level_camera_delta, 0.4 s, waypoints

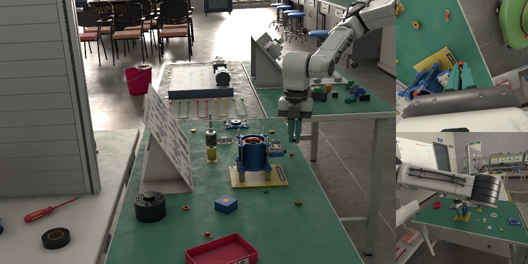R 266 517 1266, -1 100 0, 95 1 -31, 9. Base. Camera 1369, -2 36 93, 100 5 0

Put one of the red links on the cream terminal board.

R445471482500465500492
